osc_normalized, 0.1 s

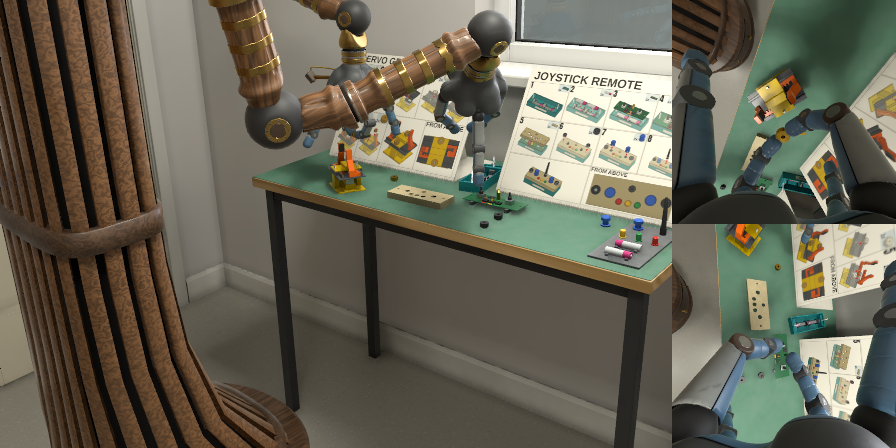R 622 -306 198, 38 51 -77, 80 -60 0, 14, tips 0 -17 178, 146 0 157, 0 17 179, -146 0 158. L 610 18 125, -3 1 -100, 24 97 0, 14, tips 0 16 162, 129 0 171, 0 -18 162, -116 0 177. Base. Camera -637 -1315 629, 61 70 -37, 74 -67 -6

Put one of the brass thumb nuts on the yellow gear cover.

[0.000, 0.000, 0.000, 0.000, 0.000, 0.000, 0.86, 0.000, 0.000, 0.000, 0.000, 0.000, 0.000, 0.000, 0.000, 0.000, 0.000, 0.000, 0.000, -0.004, 0.003, -0.068, 0.009, -0.003, -0.044, 1.00, 0.000, 0.000, 0.000, 0.000, 0.000, 0.000, 0.000, 0.000, 0.000, 0.000, 0.000, 0.000, 0.000, 0.000, 0.000]
